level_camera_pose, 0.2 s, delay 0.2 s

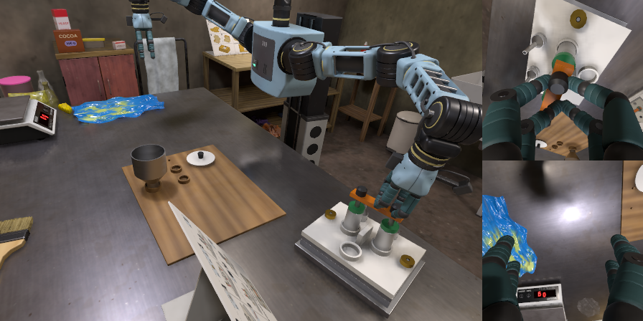R -354 246 1161, 0 100 0, 34 0 -94, 112, tips 19 -66 131, 19 66 131, -19 66 131, -19 -66 131. L 323 394 467, -11 98 18, -49 10 -87, 13, tips 18 10 127, 19 -19 130, -19 -5 130, -19 4 130. Base. Camera 578, 2 53 85, 100 -4 0
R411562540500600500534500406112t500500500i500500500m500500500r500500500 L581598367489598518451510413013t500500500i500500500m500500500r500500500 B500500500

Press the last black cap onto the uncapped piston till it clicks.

R412561539500600500534500406112 L581599366488598519451511413000t500475486i500546468m500539465r500461464
